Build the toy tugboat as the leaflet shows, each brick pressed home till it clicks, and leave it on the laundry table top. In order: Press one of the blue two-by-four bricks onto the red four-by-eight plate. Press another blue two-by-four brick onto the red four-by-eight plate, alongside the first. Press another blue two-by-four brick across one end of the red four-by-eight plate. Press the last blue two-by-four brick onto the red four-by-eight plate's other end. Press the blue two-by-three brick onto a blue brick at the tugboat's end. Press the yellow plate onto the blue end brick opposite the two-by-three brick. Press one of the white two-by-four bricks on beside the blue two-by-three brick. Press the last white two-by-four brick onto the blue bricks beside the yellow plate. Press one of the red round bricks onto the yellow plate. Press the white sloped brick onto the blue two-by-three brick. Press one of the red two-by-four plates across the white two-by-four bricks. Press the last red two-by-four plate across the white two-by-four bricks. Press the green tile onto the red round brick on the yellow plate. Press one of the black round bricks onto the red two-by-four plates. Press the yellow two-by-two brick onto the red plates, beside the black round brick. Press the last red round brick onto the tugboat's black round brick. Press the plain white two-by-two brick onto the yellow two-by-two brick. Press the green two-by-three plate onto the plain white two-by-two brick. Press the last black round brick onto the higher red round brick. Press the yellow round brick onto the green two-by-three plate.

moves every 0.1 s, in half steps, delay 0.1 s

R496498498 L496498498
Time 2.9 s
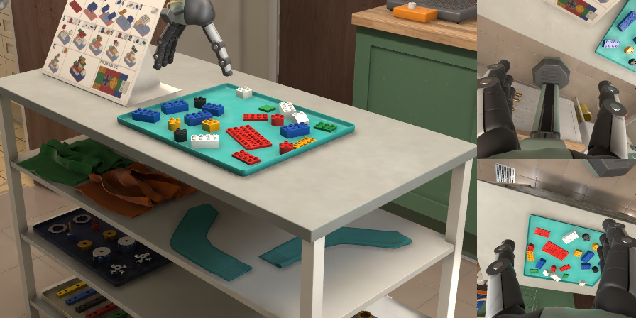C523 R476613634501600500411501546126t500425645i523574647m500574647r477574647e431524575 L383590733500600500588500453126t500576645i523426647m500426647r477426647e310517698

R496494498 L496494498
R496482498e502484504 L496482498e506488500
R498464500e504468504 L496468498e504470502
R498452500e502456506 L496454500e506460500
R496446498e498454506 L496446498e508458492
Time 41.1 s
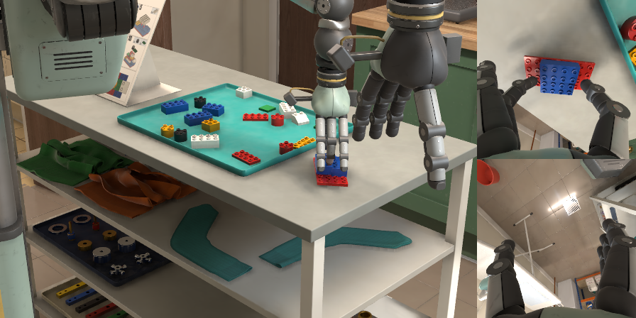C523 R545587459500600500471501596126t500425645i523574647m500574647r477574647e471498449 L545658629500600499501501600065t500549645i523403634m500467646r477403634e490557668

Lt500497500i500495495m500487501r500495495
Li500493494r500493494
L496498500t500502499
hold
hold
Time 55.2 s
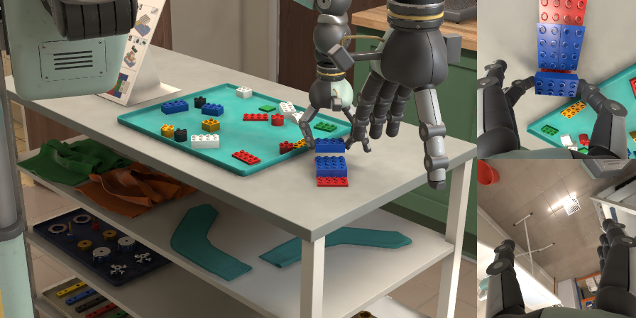C523 R545587459500600500471501596126t500425645i523574647m500574647r477574647e471498450 L547660640502600500400502504058t500538645i523422645m500463646r477422645e486561674

L496510500
L498510500
L498510500
L496508500
L496508500
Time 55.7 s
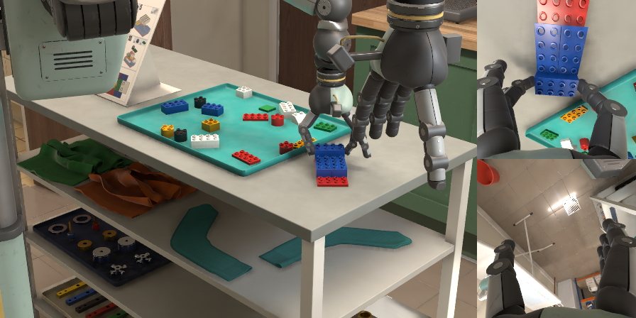C523 R545587459500600500471501596126t500425645i523574647m500574647r477574647e471498450 L547663640502600500400502504058t500538645i523422645m500463646r477422645e486563673

L498508502
L498508502
L498508502
L498506500
L496504500
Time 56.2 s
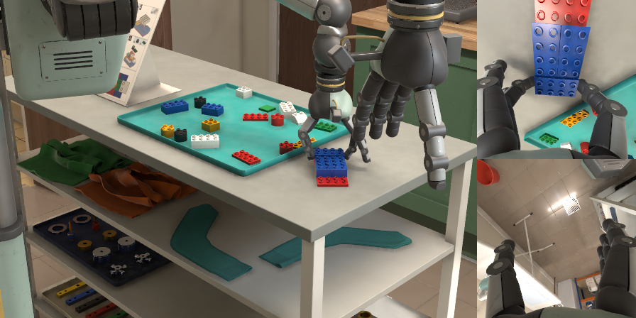C523 R545587459500600500471501596126t500425645i523574647m500574647r477574647e471498450 L547665640502600500400502504058t500538645i523422645m500463646r477422645e487564673

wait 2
Lt500489498m500516497
Lt500496500m500506500
L496500502t500501500m500499500
L496494502
L498486502m500501500
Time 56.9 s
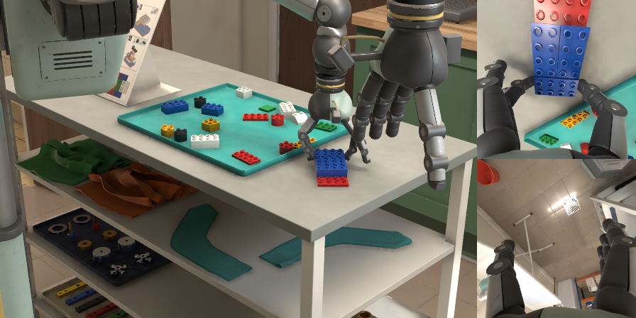C523 R545587459500600500471501596126t500425645i523574647m500574647r477574647e471498450 L547665640502600500400502504061t500540645i523422645m500460646r477422645e486564673

L498470502500500502500t500513500i500478486r500476485
L498460504500500504500t500508500m500509499r500477486
L500464506t500499500i500487492m500513498r500488493e508476494
L500476506498500502500t500488499i500504502m500521496r500505503e510476492
L500486504t500500499i500494495m500488501r500495496
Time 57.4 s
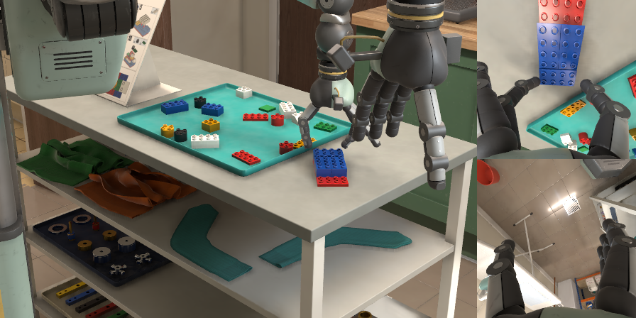C523 R545587459500600500471501596126t500425645i523574647m500574647r477574647e471498449 L548658641500600500400500504052t500543645i523405635m500473645r477405635e487559673

Lt500503500m500482502
Lt500506500r500492494
hold
hold
Lt500490500i500499499m500509500r500499499
Lt500477500m500513501
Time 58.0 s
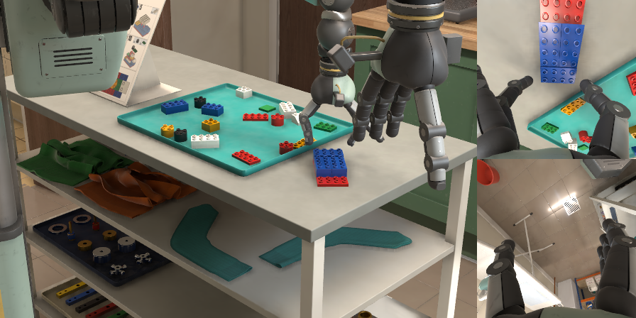C523 R545587459500600500471501596126t500425645i523574647m500574647r477574647e472497449 L548657641500600500400500504072t500546645i523397629m500456647r477397629e487558673

Lt500479501m500511502
Lt500480501m500510502
Lt500481499m500511501
Lm500513500
Lm500514499r500498498
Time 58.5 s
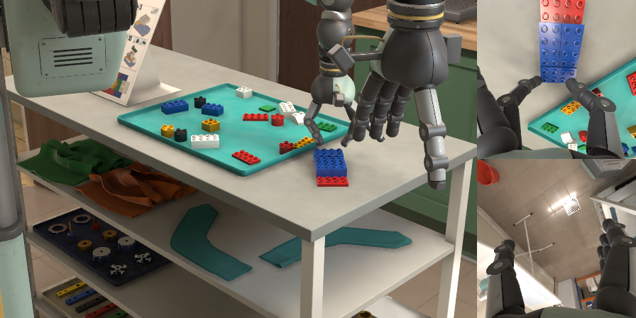C523 R545587459500600500471501596126t500425645i523574647m500574647r477574647e472497449 L548657641500600500400500504027t500518646i523397628m500474649r477398629e487558673

Lm500514498
Lm500511498
hold
hold
Lm500501500
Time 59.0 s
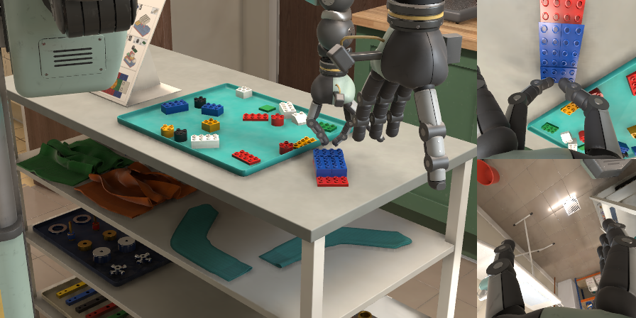C523 R545587459500600500471501596126t500425645i523574647m500574647r477574647e472497449 L548657641500600500400500504004t500512645i523397628m500490647r477397629e487558673

L496500502
L494506504502496500500
L494514504
L494516502500498500500
L496514500
L498516502
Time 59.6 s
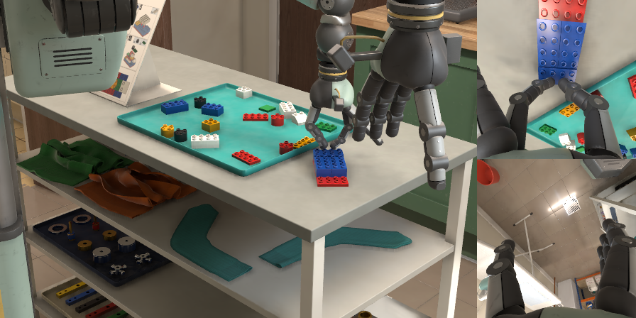C523 R545587459500600500471501596126t500425645i523574647m500574647r477574647e472497449 L547660641500600500400500502003t500512645i523397628m500491646r477397629e487560672

L496524502
L494534502t500497500m500497502
L492540502t500495500m500495504
Lt500493499m500495504
L492530502t500490498
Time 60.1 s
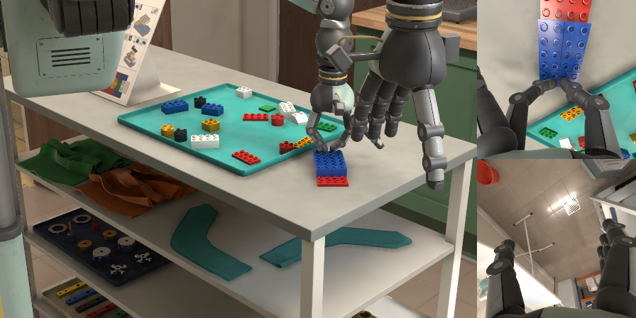C523 R545586459501600500471500596126t500425645i523574647m500574647r477574647e472497449 L548662641501600500400501501003t500514646i523397628m500493644r477397629e487561672

L490516502t500489497
L488498503500500502500
L490484502
L494474502t500501498m500500502e502472502
L494470500e508464498
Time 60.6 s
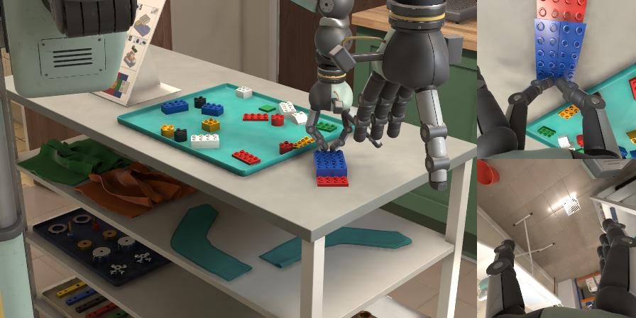C523 R546587460500600499471501596126t500425645i523574647m500574647r477574647e472498449 L547660642500600500400500501000t500505644i523397628m500488648r477397629e487558673

L494472498t500506501m500502499e504476498
L496484500e506488496
hold
hold
hold
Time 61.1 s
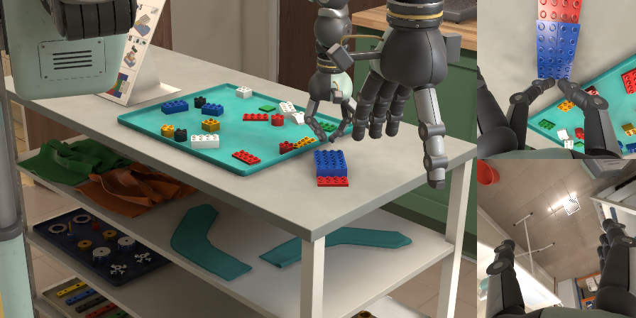C523 R545587459500600500471501596126t500425645i523574647m500574647r477574647e471498449 L546656642500600500400500501003t500511645i523397628m500491647r477397629e487555673

hold
hold
L496498500
L496498500
hold
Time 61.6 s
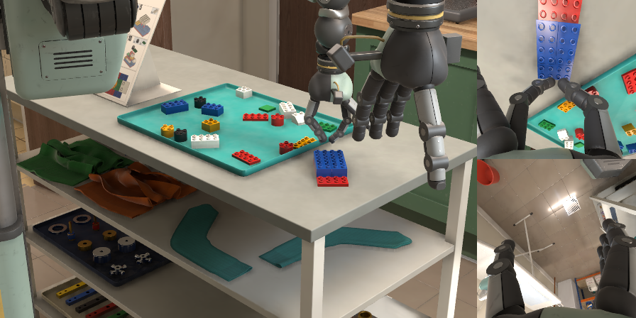C523 R545587459500600500471501596126t500425645i523574647m500574647r477574647e471498449 L546656641500600500400500501003t500511645i523397628m500491647r477397629e487555673

hold
L486494511t500502500i500501501m500498500r500499499
L473488525500504500500t500506500m500495500
L452490544500518500500t500509500m500491500
L435494561500534500500t500511500m500489500r500499499
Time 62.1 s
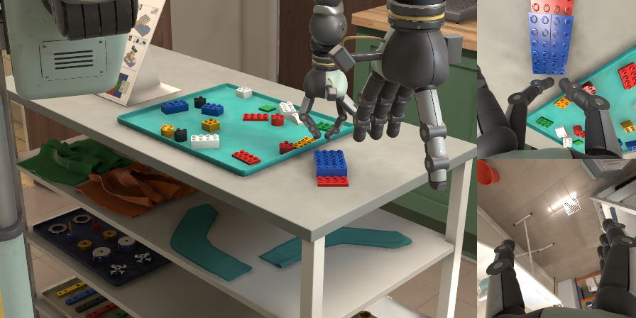C523 R545587459500600500471500596126t500425645i523574647m500574647r477574647e471498449 L541654646500600501400500507011t500515645i523397629m500486647r477398630e482553680

L429498567498548500500t500512500m500488500
L431500567498558500500t500512500m500488500e443478559
L431502565500562500500t500512500m500488500
L433500563500562500500t500512500m500488500
L433500563498562500500t500513500m500488500
